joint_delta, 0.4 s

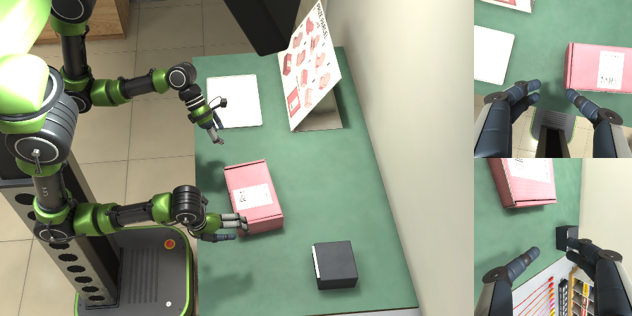R joints 3 -20 126 3 -97 -10, 450 -213 183, 75 11 -65, 65 7 76, 40, tips 0 -29 145, 12 28 147, -12 28 147. L joints -7 -20 130 33 -80 101, 411 133 198, 37 6 -93, 15 -99 0, 38, tips 0 28 145, 12 -27 146, -12 -27 146. Torso joints 748. Base. Camera 448 -878 1434, 1 59 -80, 100 -6 -3

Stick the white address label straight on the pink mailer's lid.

done
